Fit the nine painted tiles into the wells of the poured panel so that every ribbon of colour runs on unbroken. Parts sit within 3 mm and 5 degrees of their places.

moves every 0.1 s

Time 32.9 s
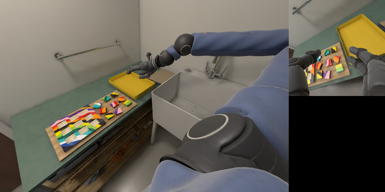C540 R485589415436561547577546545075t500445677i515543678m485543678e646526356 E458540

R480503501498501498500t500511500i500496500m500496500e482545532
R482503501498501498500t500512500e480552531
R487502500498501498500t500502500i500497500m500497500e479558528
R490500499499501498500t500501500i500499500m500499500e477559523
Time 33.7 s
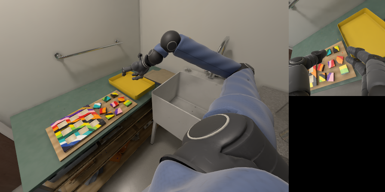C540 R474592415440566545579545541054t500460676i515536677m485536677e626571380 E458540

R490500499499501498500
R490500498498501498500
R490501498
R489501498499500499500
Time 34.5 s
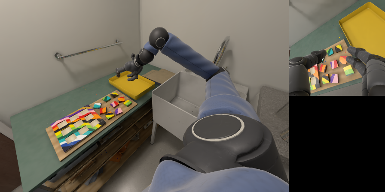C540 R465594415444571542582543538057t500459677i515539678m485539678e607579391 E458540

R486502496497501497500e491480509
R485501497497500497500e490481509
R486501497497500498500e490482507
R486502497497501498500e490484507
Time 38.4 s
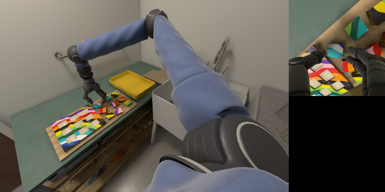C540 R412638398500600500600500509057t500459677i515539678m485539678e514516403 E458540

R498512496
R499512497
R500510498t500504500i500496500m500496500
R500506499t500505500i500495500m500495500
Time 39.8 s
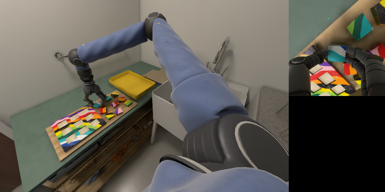C540 R412640397500600500600500508045t500465676i515533678m485533678e514519404 E458540

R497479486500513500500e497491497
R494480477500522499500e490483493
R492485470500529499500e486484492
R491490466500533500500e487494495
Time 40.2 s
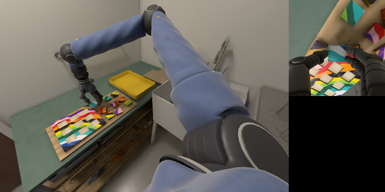C540 R409633389500600500598500478045t500465676i515533678m485533678e511512401 E458540

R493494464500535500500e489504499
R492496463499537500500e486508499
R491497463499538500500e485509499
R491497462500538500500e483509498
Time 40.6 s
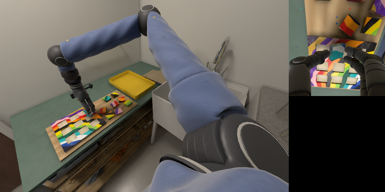C540 R406631373500600500571500429034t500472675i515528677m485528677e505513400 E458540

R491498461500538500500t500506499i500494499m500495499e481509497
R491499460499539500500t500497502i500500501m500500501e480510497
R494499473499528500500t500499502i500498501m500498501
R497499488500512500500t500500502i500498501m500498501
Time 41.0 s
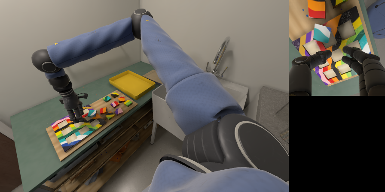C540 R402631358500600500526500403030t500473675i515525677m485526677e497516399 E458540

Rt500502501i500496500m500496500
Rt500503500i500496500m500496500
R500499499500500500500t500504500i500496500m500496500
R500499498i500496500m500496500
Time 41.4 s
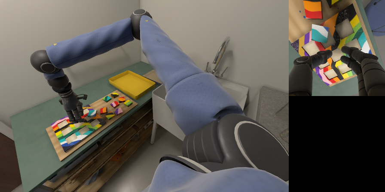C540 R402631358500600500523500403022t500476676i515521678m485521678e496516399 E458540

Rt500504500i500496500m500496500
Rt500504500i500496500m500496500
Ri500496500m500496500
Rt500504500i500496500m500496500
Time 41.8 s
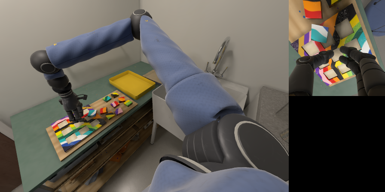C540 R402631358500600500523500403013t500481676i515516678m485517678e496516399 E458540

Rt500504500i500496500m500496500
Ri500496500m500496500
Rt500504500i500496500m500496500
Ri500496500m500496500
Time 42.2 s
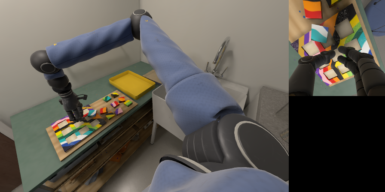C540 R402631358500600500523500403004t500485676i515512678m485512678e496516399 E458540

Rt500504500i500496500m500496500
R500498499t500494500i500507500m500507500
R501498501t500485500i500517500m500517500e501496499
R503497505500501500500t500477500i500522500m500522500e504490498
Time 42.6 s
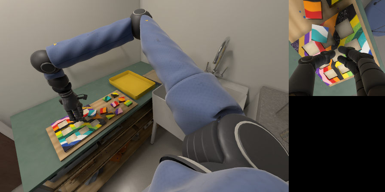C540 R402631358500600500523500403011t500482676i515515678m485516678e497515399 E458540

R507496513500504500500t500478500i500524500m500523500e510484498
R511495520500505500500e516479498
R514497526500506500500m500509500e519483500
R514500527500507500500e521496505
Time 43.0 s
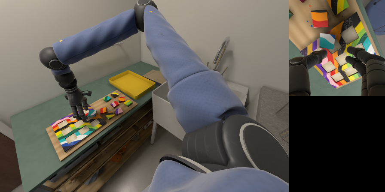C540 R407630367500600500516500401055t500460676i515538678m485538678e503507398 E458540

R512504522500506500500i500501500e517504506
R509506516500504500500
R504504507
R502502501
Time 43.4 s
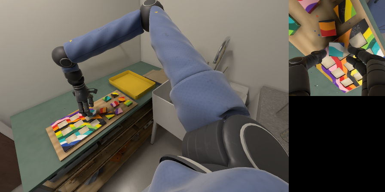C540 R410632374500600499510499401056t500460676i515539678m485538678e508508399 E458540

R500500499
hold
hold
R500500499
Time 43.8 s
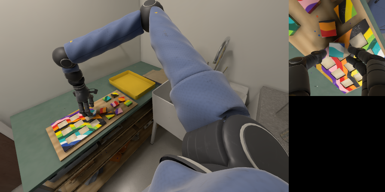C540 R410633374500600500510500401056t500460676i515539678m485538678e508508400 E458540

R500506499
R500511500500501500500
R500513500
R500511499t500503500i500496500m500496500
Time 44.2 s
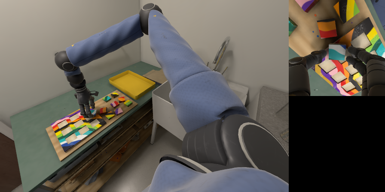C540 R411638375500600500509500400056t500460676i515539678m485538678e507511400 E458540

R501506498t500504500m500495500
R500501498t500504500i500495500
R500499499t500504500i500495500m500496500
Rt500504500m500496500
R500499499t500499500i500500501m500501500
